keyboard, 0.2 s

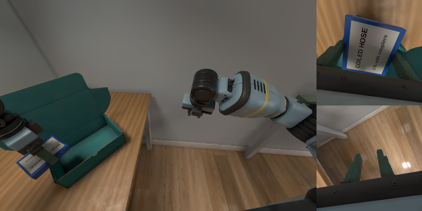R 164 376 359, 13 93 33, 94 -2 -34, 32. L -377 368 176, 6 100 -2, -89 7 44, 99. Base. Head -8 42. Camera 1327, 0 67 74, 100 0 0

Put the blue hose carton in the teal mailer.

L> d16 f21 w36 i1 e10 j2 x2
